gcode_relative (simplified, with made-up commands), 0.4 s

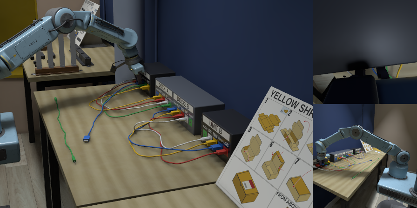R 727 262 48, 26 -1 -97, 0 -100 1, 19. Base. Camera 126 -1620 608, 32 89 -32, 94 -34 0

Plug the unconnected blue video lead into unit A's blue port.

G91 G1 X-0.2 Y0.1 Z-0.3 A0.0 B0.0 C0.0 S33.6
